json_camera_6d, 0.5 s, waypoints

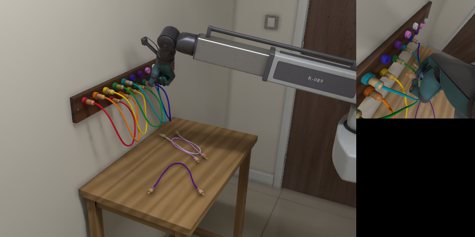R -101 -120 1429, -48 84 24, 35 -6 93, 0, tips 16 36 105, 19 58 103, 7 32 70, -8 28 64, -17 31 57. Base. Camera 784, 1 -91 -42
{"arm": {"position": [-0.101, -0.120, 1.429], "rotation": [-0.803, -0.535, 0.263, 0.349, -0.065, 0.935], "gripper": 0.000, "thumb": [0.016, 0.036, 0.105], "index": [0.019, 0.058, 0.103], "middle": [0.007, 0.032, 0.070], "ring": [-0.008, 0.028, 0.064], "little": [-0.017, 0.031, 0.057]}, "base": [0.000, 0.000, 0.000]}

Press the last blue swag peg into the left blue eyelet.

{"arm": {"position": [-0.134, -0.137, 1.442], "rotation": [-0.752, -0.572, 0.328, 0.422, -0.036, 0.906], "gripper": 0.000, "thumb": [0.022, 0.064, 0.081], "index": [0.026, 0.033, 0.080], "middle": [0.007, 0.032, 0.070], "ring": [-0.008, 0.028, 0.063], "little": [-0.016, 0.031, 0.058]}, "base": [0.000, 0.000, 0.000]}
